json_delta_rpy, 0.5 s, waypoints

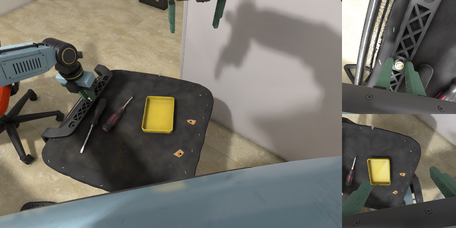R 521 -156 843, 0 0 -100, 0 -100 0, 110. L 552 229 576, 1 0 -100, -36 -93 -1, 23. Camera 89 -12 1111, 52 -10 -85, -18 -98 0

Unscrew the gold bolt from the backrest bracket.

{"right": {"position": {"x": 0.0, "y": -0.1, "z": 0.1}}, "left": {"position": {"x": 0.0, "y": -0.3, "z": 0.1}, "rotation": {"roll": 0.0, "pitch": 0.0, "yaw": 0.9}, "grip": 0.00}}
